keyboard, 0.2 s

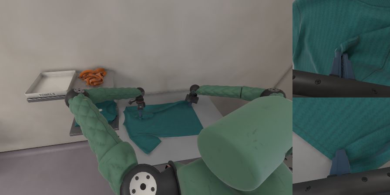R 439 943 920, 0 100 0, -90 0 43, 0. L -38 911 774, 3 94 -35, -13 35 93, 3. Base. Camera 966, 1 67 74, 100 -2 0

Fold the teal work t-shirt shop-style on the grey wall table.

R> f6 w1 L> x3
